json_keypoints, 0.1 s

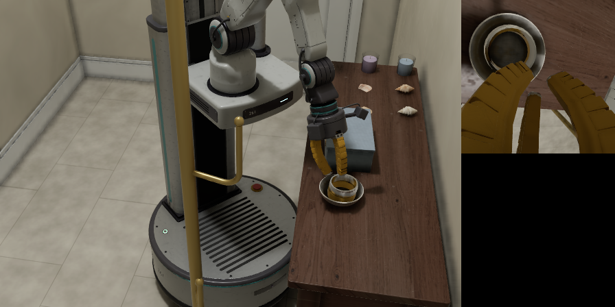R 521 -14 100, 42 -1 -91, 90 -16 42, 20. Camera 1238 -798 970, -65 44 -62, 56 83 -1
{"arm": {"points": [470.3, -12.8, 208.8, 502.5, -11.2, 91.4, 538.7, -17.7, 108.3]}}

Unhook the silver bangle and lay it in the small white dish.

{"arm": {"points": [445.0, -11.5, 238.9, 459.0, -6.8, 113.2, 531.3, -19.6, 146.6]}}
